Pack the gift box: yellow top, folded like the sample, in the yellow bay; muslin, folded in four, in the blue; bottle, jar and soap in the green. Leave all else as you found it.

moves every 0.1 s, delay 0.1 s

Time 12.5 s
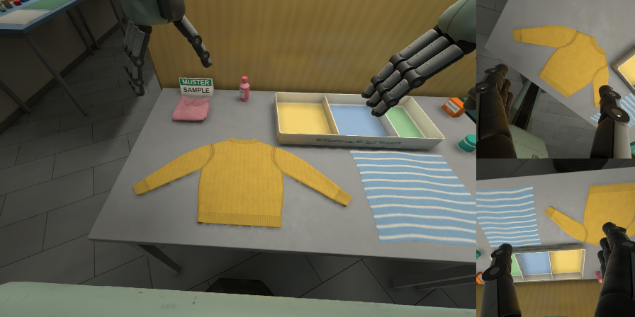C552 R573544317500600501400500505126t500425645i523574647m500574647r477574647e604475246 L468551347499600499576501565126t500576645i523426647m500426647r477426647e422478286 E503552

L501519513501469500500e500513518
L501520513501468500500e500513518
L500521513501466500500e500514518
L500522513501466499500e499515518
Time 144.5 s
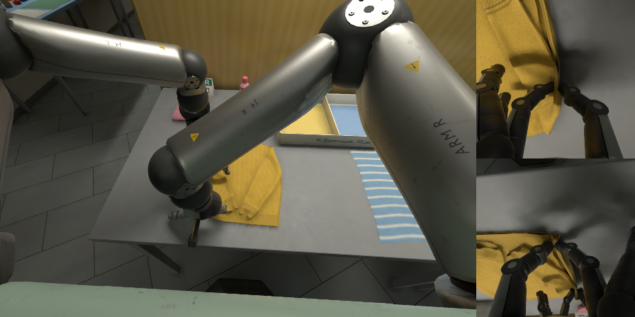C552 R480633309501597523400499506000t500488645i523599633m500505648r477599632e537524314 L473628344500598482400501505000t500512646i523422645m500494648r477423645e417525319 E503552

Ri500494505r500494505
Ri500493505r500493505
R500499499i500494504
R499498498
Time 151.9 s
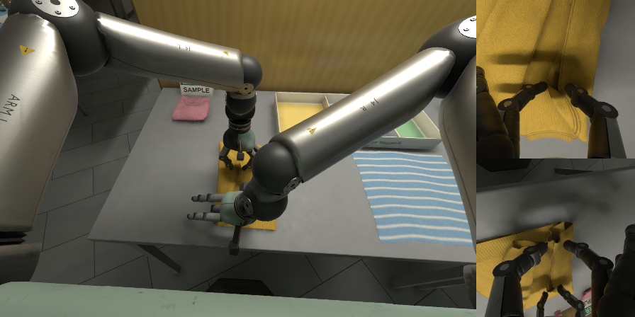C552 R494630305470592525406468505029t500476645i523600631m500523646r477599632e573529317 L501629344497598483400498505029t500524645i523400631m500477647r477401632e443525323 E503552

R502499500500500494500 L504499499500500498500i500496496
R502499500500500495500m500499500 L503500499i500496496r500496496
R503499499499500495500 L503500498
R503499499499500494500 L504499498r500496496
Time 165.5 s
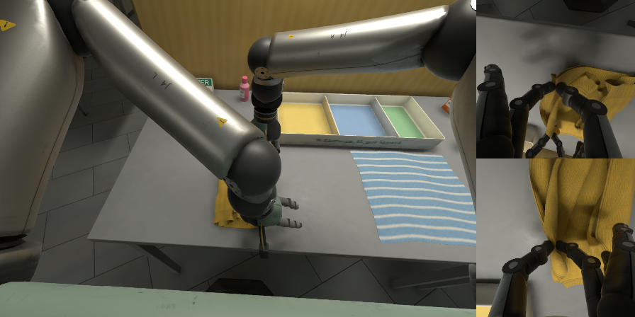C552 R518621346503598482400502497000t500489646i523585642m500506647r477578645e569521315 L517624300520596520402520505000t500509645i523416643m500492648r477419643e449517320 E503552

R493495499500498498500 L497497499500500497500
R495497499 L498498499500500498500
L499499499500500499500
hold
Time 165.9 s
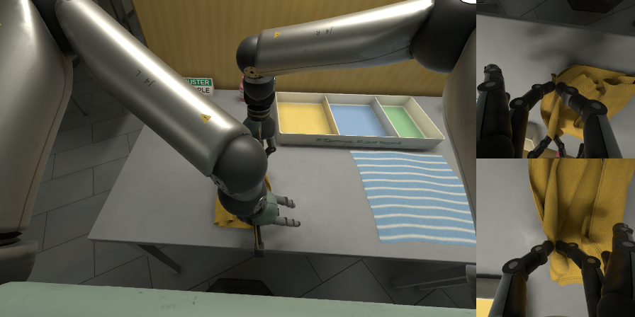C552 R516619347505598482400505495000t500489646i523585642m500506647r477578645e566519315 L516623301524595520403523505000t500509645i523416643m500492648r477422645e446517320 E503552

hold
R500499498
hold
hold
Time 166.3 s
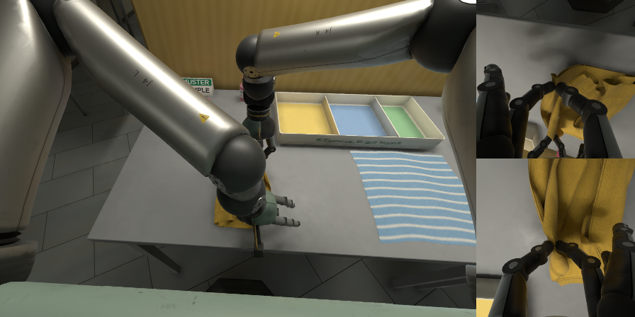C552 R516619346505598482400504495000t500489646i523585642m500506647r477578645e566519315 L516623301524595520403523505000t500509645i523416643m500492648r477422645e446517320 E503552

hold
R497500499500499500500 L499499499500500499500
R495500499500498499500 L497500499500500498500
R493501499500498499500 L496500499500500498500
R492501499500498499500 L497499499499500498500
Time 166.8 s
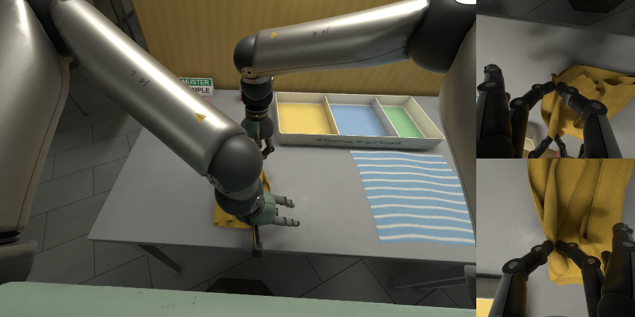C552 R514619346506598482400505493000t500489646i523585642m500506647r477578645e563520315 L515623301526595520403525505000t500509645i523416643m500492648r477422645e443518321 E503552

R492501499500498499500 L497500499499500497500
R492501499500497499500 L496500499500500497500
R491501499500497499500 L496500499500500497500
R491501499501497499500 L496500498499500497500
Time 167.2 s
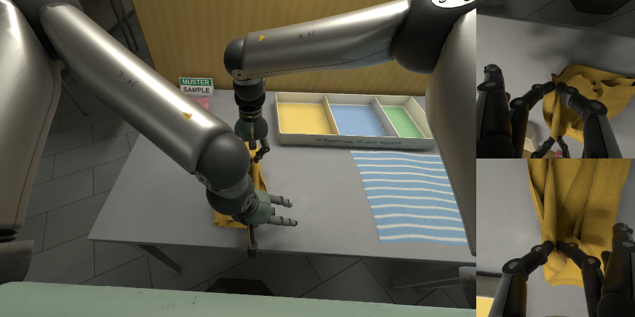C552 R511620347508598482401507490000t500489646i523585642m500506647r477578645e558520315 L514623301529594519404529505000t500509645i523416643m500492648r477422645e438519321 E503552

R492502500501498500500 L496500499499500496500
R493502500500498502500 L496500499499500496500
R493503499500497504500 L495500499499500496500
R494503499500497504500 L495500499500500496500e478506500
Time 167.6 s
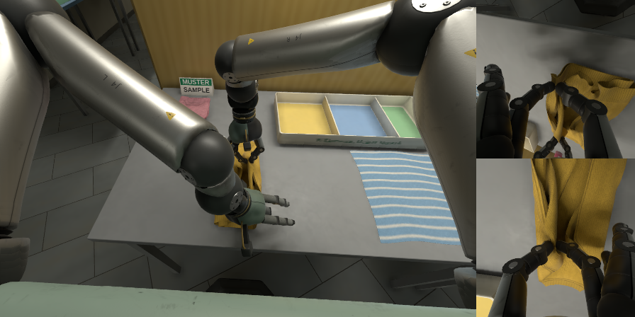C552 R508621347508598483401505486000t500489646i523585642m500506647r477578645e557521316 L512624300535592518406534505000t500509645i523416643m500492648r477422645e430523322 E503552

R495504499500498504500 L495501499500501496500e479507499
R495504499500498504500 L495501499499501496500
R496504499500498504500 L495502499499500496500
R497504499500498504500 L494503499499500496500
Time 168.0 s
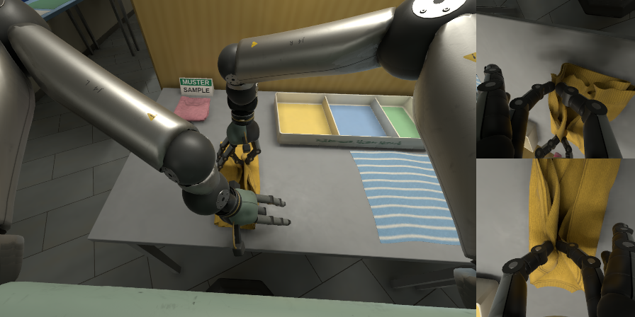C552 R505623347503599483402500483000t500489646i523585642m500506647r477578645e558523317 L510624301541590516409540505000t500509645i523416643m500492648r477422645e422526321 E503552

R498504499500499504500 L494504499498501497500
R499503499500499504500 L495504499498501497500
R500503499500500504500 L497505499499501497500
R500503499500500504500 L498505499499500498500
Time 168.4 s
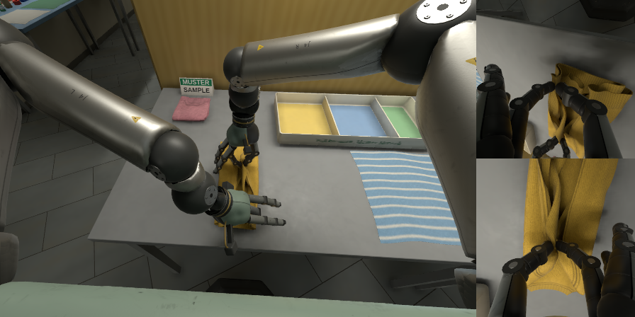C552 R504625347497598483402494481000t500489646i523585642m500506647r477578645e562525317 L507626300545588514411545505000t500509645i523416643m500492648r477422645e413532320 E503552

R501503499500500503500 L498505499499500499500
R501503499501500503500 L500504499
R501503499501500503500 L501505499
R501502499500500502500 L501505499
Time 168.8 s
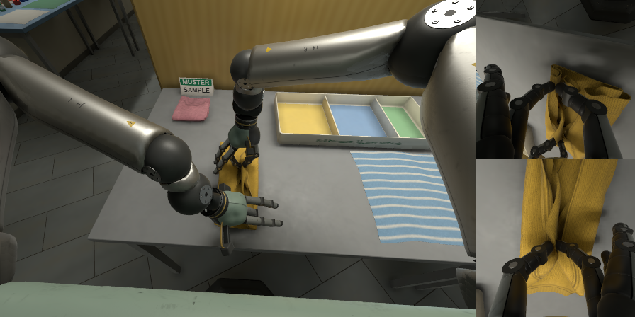C552 R504627347493598483402489481000t500489646i523585642m500506647r477578645e566527317 L507629300547587513412547505000t500509645i523416643m500492648r477422645e411535320 E503552

R501501499
hold
hold
hold
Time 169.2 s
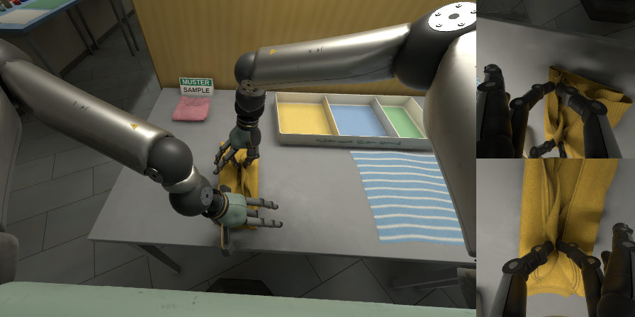C552 R504628347491598483403488481000t500489646i523585642m500506647r477578645e566527317 L507630300547587513412547505000t500509645i523416643m500492648r477422645e411536320 E503552

hold
L501500499
R501499499 L502500499
hold
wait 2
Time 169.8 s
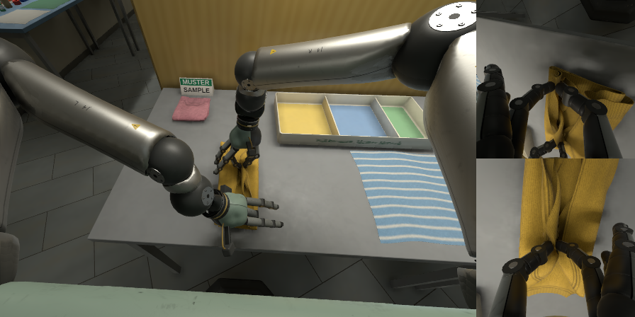C552 R504628347491598483403488481000t500489646i523585642m500506647r477578645e566527317 L507630300547588513412547505000t500509645i523416643m500492648r477422645e411536320 E503552

R498500498500501500500t500523487i500502499m500466477r500502499 L499499499501500502500t500479487i500494496m500536476r500498499
R496500498500502500500t500509494i500508495m500485490r500510495 L498498499501500505500t500493494m500517489r500489495
R495500498500503499500t500493499i500512491m500508498r500519489 L498498499500500506500t500510499i500487491m500494497r500483490
R495500498500503499500t500487500m500517500 L498499499500500506500t500515500i500482486m500485499r500482489
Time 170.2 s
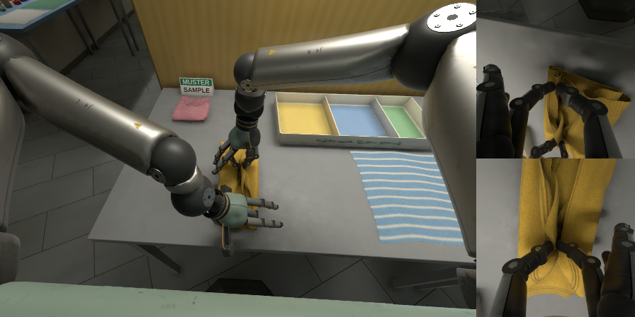C552 R503628347491598483402488483000t500488645i523590639m500506647r477584642e565528318 L506630300543589513410542505000t500510644i523414642m500493647r477416642e416532321 E503552

R494500498500503499500t500485500m500519500r500513491 L498499500500500506500t500517501i500485488m500482500r500487491
R494499498500503499500t500490500m500513501r500509493 L498499500500500506500t500511501m500487501r500491492
R495499498499503499500t500496500i500505496m500505500 L497499500500500507500t500505501i500494494m500495501
R496500498499503499500 L497498499501500506500t500501500i500497498r500497497
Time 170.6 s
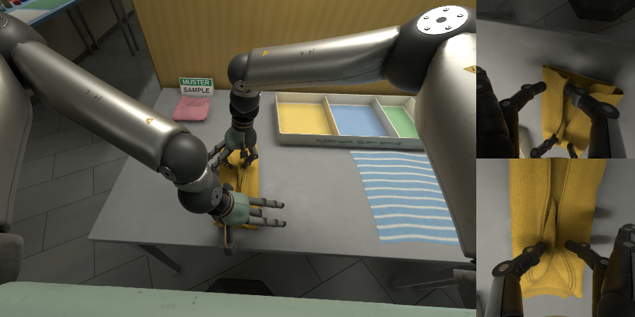C552 R500628347492598483401490488030t500476645i523593637m500523646r477601631e562528318 L505630301535593513406534505030t500525645i523401633m500477646r477400632e423528322 E503552

R496500498500503499500m500499500 L498498499501500506500r500498498e516488500
R496499498500503500500i500505496 L498499499500500506500i500496496m500501500
R496499497500503500500 L497499500500500506500i500498498
R497500497500503500500 L497499501500500506500
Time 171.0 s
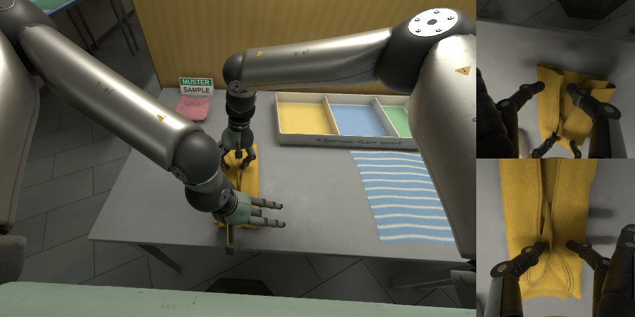C552 R498628346492598483401491492030t500475645i523596635m500523646r477602629e561529318 L503629301526596514403525505030t500525645i523398630m500476647r477402633e429523322 E503552

R496500498500503499500i500504497 L496499501499500506500r500497498
R497499498500503499500i500504496 L495499500499500506500
R496499497i500504496 L495499500499500506500r500496496
R496499497500502500500 L496499501499500506500r500497497
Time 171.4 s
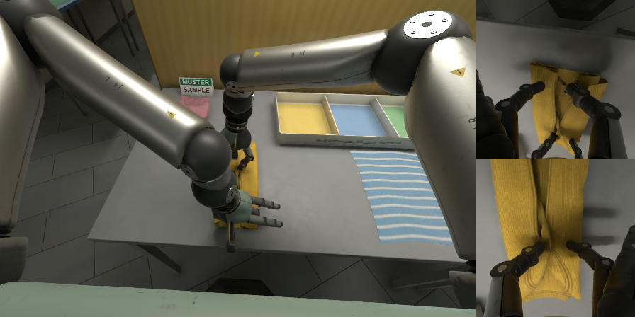C552 R497628345493598483400492497030t500475645i523600631m500523646r477602629e560530318 L501629302517598513402517505030t500525645i523398629m500477647r477400632e433521321 E503552

R496499498500503500500 L495499501499500506500
R496500498500504499500 L495500501499500506500
R495500497500503499500 L494500502498500506500
R495499497500503500500 L493499503498500506500
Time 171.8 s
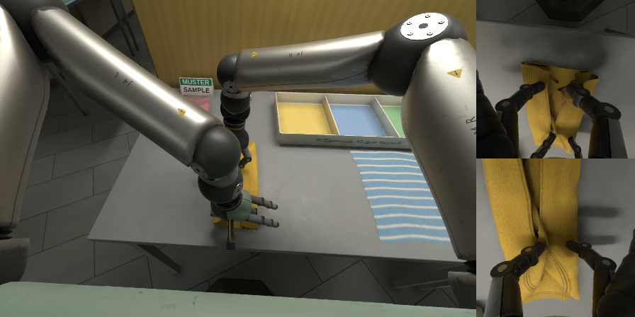C552 R495628345493598483400493501030t500475645i523602629m500523646r477602629e558530318 L499629303508599511400508505030t500525645i523398629m500477647r477398629e436519321 E503552

R495499497500503500500 L492498504498500506500
R496499497500503499500 L493498504498500505500
L495499502
hold
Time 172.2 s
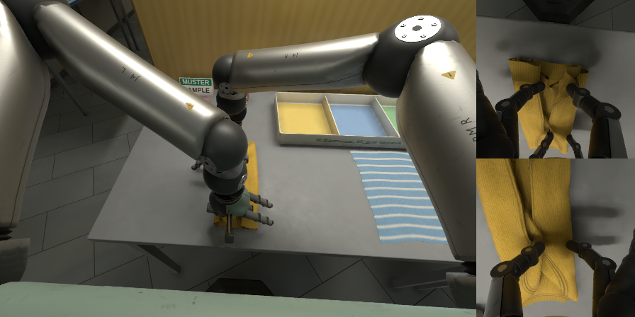C552 R492628344493598483400494505030t500475645i523602629m500523646r477602629e557531318 L495629304501600508400500505030t500525645i523398629m500477647r477398629e436518321 E503552

hold
hold
R500495499 L500496499
R499491500500500499500e492492498 L499491499500500501500
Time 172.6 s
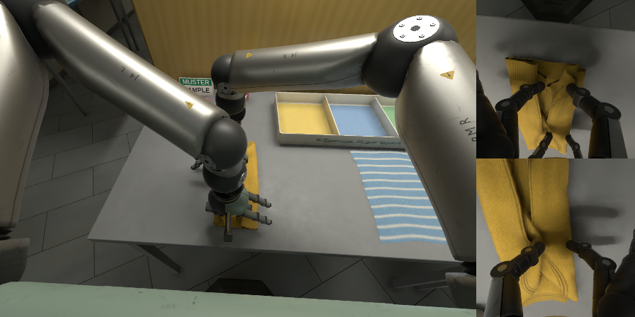C552 R493628344493598483400494505030t500475645i523602629m500523646r477602629e557530318 L495629305501600508400500505030t500525645i523398629m500477647r477398629e436518320 E503552

R498487500500500498500 L499487500
R498485500500500497500 L499486499e494489495
R499484500499500497500 L498485499499500500500e493488494
R499484500500499497500 L498485499
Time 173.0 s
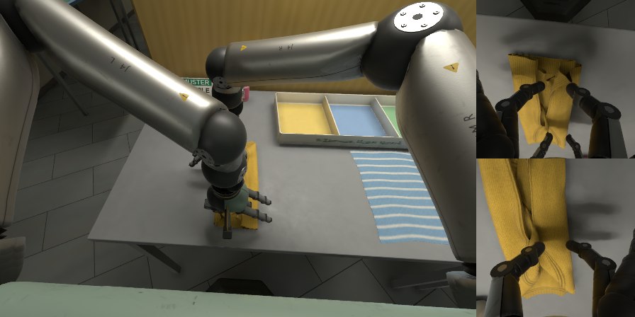C552 R492622345496598483400497505030t500475645i523602629m500523646r477602629e553525317 L494623305500600507400499505030t500525645i523398629m500477647r477398629e434513318 E503552

R499486500500500498500 L499487499
R499490499500500498500 L500490499
R500494499 L500494499
hold
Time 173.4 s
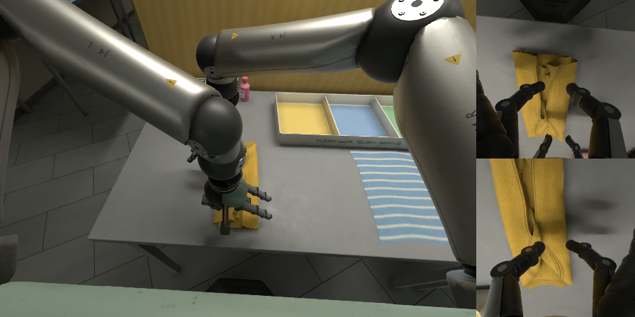C552 R491617345499598483400500505030t500475645i523602629m500523646r477602629e550523316 L494619305500600507400499505030t500525645i523398629m500477647r477398629e432510317 E503552

hold
hold
R505499502500497501500t500496500m500504500 L494498504500503500500t500504500m500496500
R510498504501494502500t500493500m500507500 L487496509499505500500t500507500m500493500
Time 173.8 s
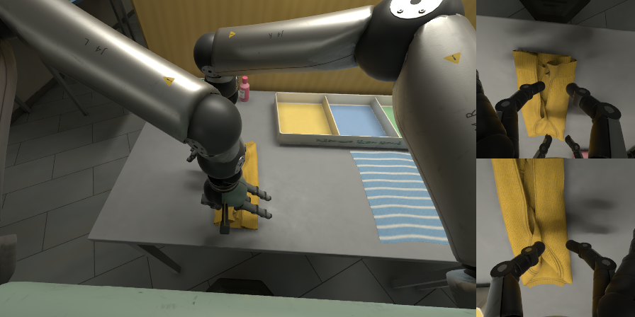C552 R492617345499598483400500503031t500475645i523602629m500523646r477602629e550523316 L493618306500600506400499507031t500525645i523398629m500476647r477398629e430510317 E503552

R513497505501493502500 L484496512499506500500
R513497504501493502500 L484496512499506501500
R513497505501493502500 L483496512499506501500
R514497505502492502500 L482496513499507501500
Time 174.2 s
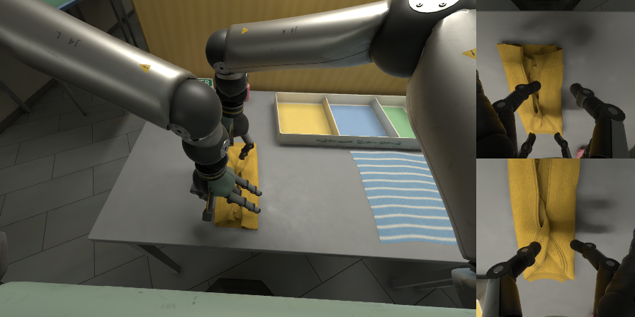C552 R497616348498599484400497492043t500469645i523602629m500529646r477602629e556521316 L486617311500600505401499516043t500531645i523398629m500470647r477398629e421511314 E503552

R515497505502492502500 L481496514499507500500
R516498506502492502500 L480495514499507500500e478499491
R517498507501491502500 L479494515499507501500
R517497506501490503500 L479494516498508501500
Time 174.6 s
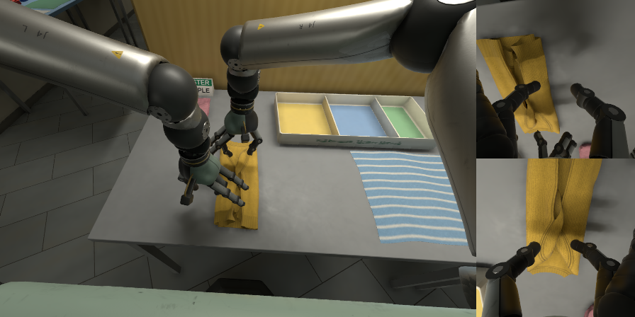C552 R504616351497599486402494479043t500468645i523602629m500530646r477602629e561519315 L477615318500600503404500527044t500532645i523398629m500470647r477398629e410510311 E503552

R519496507502490503500 L480495516498509501500
R520496508502490503500 L483496518499509500500
R521496508502489503500 L489497519500511500500
R521497508502488503500 L494498519501512499500
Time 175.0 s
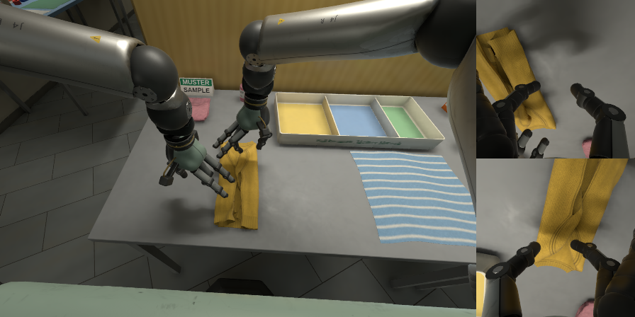C552 R512614355495599488407491464043t500468645i523602629m500530646r477602629e568517314 L469614326501600500409501541044t500532645i523398629m500470647r477398629e404511308 E503552

R519497509503488503500 L498499519501513498500
R516498509503488503500e507494496 L500500519501513498500
R511499509503487503500 L501500521502514498500e503500501
R506499509503487503500 L501499521502515498500
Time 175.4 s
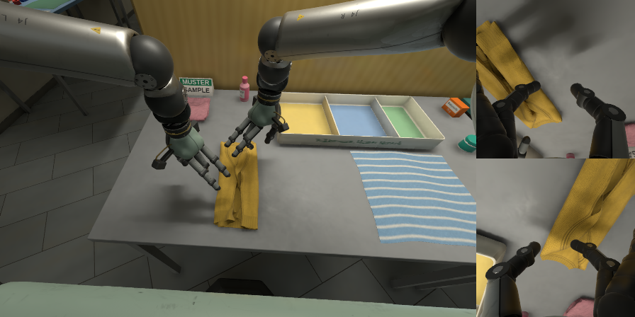C552 R519614359492599490416488447043t500468645i523602629m500530646r477602629e572514312 L469613335504600501419503558044t500532645i523398629m500470647r477398629e403512307 E503552

R503499509504487503500 L500499521501515498500
R503500509504486503500 L500500522501514498500
R503500509504487502500 L501500522501514498500
R502500509504487503500 L501499521501515497500
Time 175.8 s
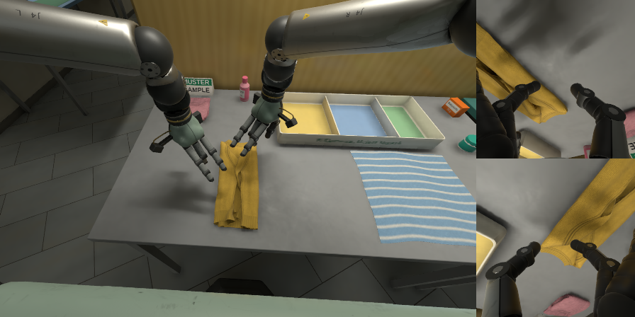C552 R520614364490599494429489430043t500468645i523602629m500530646r477602629e573514312 L469614345508600501434505575044t500532645i523398629m500470647r477398629e404512309 E503552

R502500508504487503500 L500499521502515497500
R502500508504487503500 L500499521502514498500
R502500508504487503500 L502500520501514498500
R502501508503487502500e501508504 L503500519501514498500e512500506
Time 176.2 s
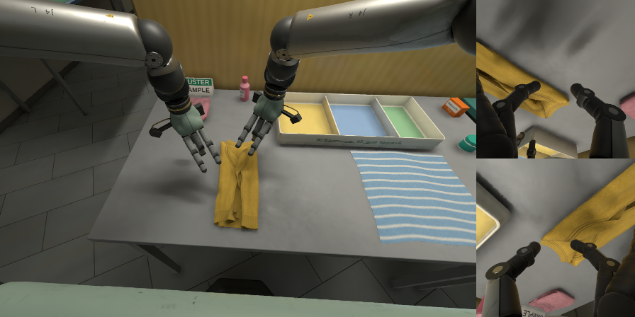C552 R521614368487599497445490417043t500468645i523602629m500530646r477602629e573514312 L469614355512599500452506587044t500532645i523398629m500470647r477398629e406513310 E503552

R502500508503487502500 L507501518501513498500e514500507
R502501507503488503500 L511502516501512497500
R501500507504489503500 L514504514501512497500
R500501505503490502500e500507503 L515503512501511497500
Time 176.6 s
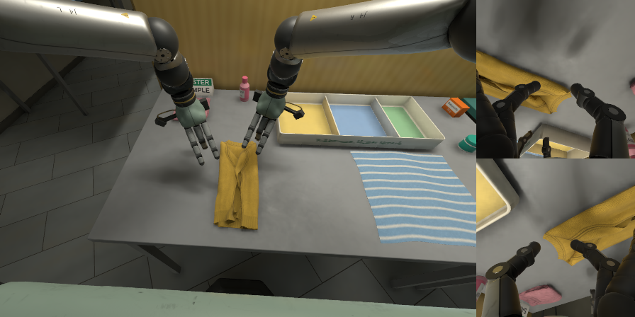C552 R521615372484599499462493408043t500468645i523602629m500530646r477602629e574516312 L474615362516599498470507595044t500532645i523398629m500470647r477398629e412514313 E503552

R498502504502490502500e499512505 L516504511501511498500
R496504503501490503500 L515504511500510498500e517510510
R495504502500491503500 L514503511500510497500e514514510
R494504501499492503500 L513503509500509497500e513512509
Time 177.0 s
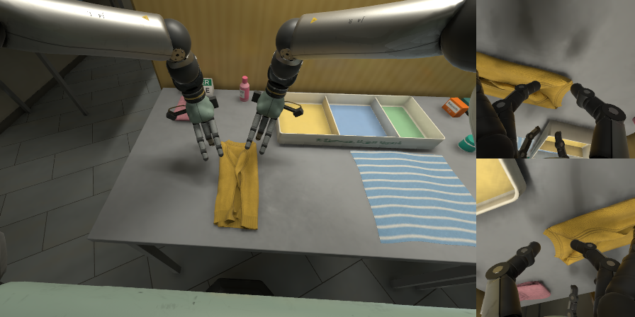C552 R519616374480598498476493403043t500468645i523602629m500530646r477602629e574519313 L480617367520598495486508599044t500532645i523398629m500470647r477398629e418518317 E503552

R493504500499492502500 L512503508501508498500
R494504499500492502500 L512503508501508498500
R495504499500493503500 L511503508500508498500
R495504500499493503500 L511502507500507498500
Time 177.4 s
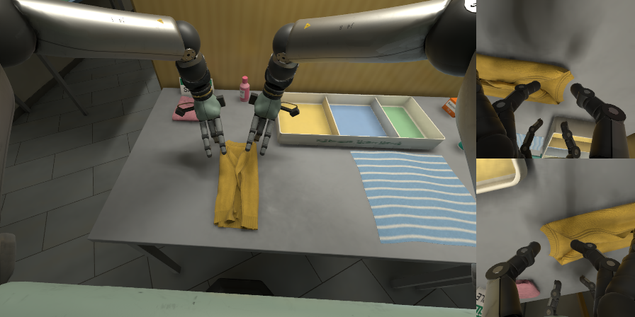C552 R517619374477597494488491401043t500468645i523602629m500530646r477602629e572521315 L485619371522597493499508600044t500532645i523398629m500470647r477398629e424520319 E503552

R495504500499493502500 L511502507501507499500
R494503499500494502500 L510502506501507499500
R497501499500497501500 L506500503500504499500
R500500499 L502499500
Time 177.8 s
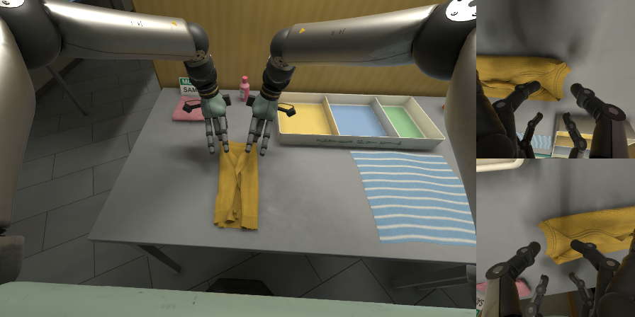C552 R514620374475597491497490401043t500468645i523602629m500530646r477602629e569523315 L489620374523597491508507599044t500532645i523398629m500470647r477398629e429522321 E503552

hold
hold
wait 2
L500500499
L499500499
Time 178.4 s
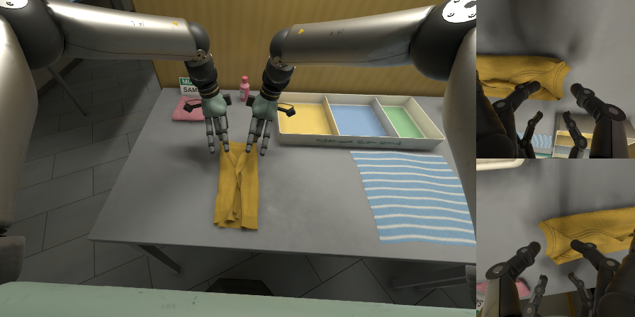C552 R515620374475597491497490401043t500468645i523602629m500530646r477602629e569523316 L489620374523597491508507599044t500532645i523398629m500470647r477398629e429522321 E503552

hold
hold
hold
R500504500 L499503498
R501508501501499500500 L499508497
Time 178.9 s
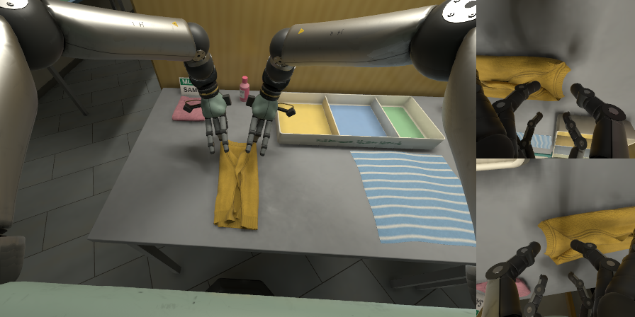C552 R515620374475597491497490401043t500468645i523602629m500530646r477602629e569523316 L489620374523597491508507599044t500532645i523398629m500470647r477398629e429522321 E503552

R501513501e498517505 L498513496500500499500
R501515501 L498516497
R500516500 L499517497
R500515500 L500516497
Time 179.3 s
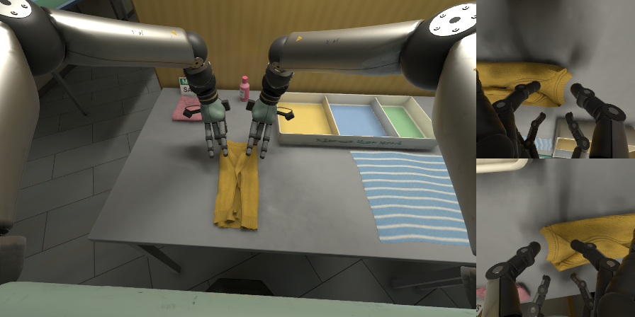C552 R515626375476597492497491400043t500468645i523602629m500530646r477602629e569529317 L488626373524597491508508599044t500532645i523398629m500470647r477398629e428526322 E503552

R501513499 L500513497
R501510499 L499510498
R500505499 L500505499
hold
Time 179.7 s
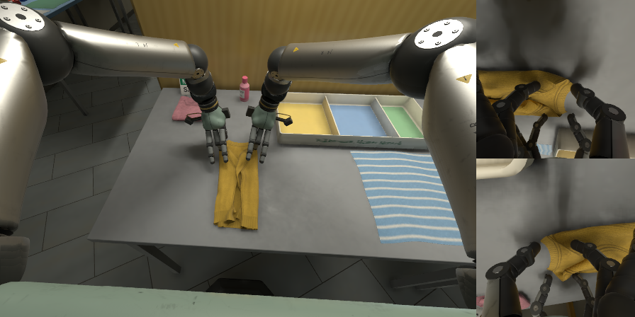C552 R515632376476597492498491400043t500468645i523602629m500530646r477602629e568532318 L488632373524597491508507599044t500532645i523398629m500470647r477398629e428529323 E503552

hold
L500499499
hold
L500500499
R500500498
R500501498 L500500499
